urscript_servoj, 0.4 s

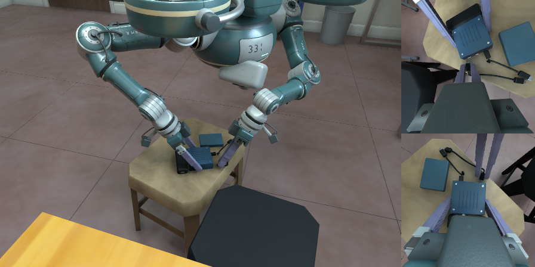R joints 36 101 -81 131 -84 28 126, 195 -243 317, 18 47 -86, 93 -36 0, 77. L joints 53 -7 -77 77 -116 69 127, 251 -182 318, -11 -50 -86, -79 57 -23, 12. Torso joints 22. Camera 765 -554 940, -67 39 -63, 49 87 0
servoj([0.6278, 1.7608, -1.4141, 2.2817, -1.4611, 0.4875, 2.1923]) # right
rq_move(8) # right
servoj([0.9269, -0.1243, -1.3481, 1.3501, -2.0328, 1.1980, 2.2215]) # left
rq_move(216) # left
set_torso([0.022])

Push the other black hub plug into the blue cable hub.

servoj([0.6281, 1.7610, -1.4139, 2.2807, -1.4582, 0.4886, 2.1896]) # right
rq_move(38) # right
servoj([0.8884, -0.1060, -1.3575, 1.4681, -2.1674, 1.2413, 2.5630]) # left
rq_move(220) # left
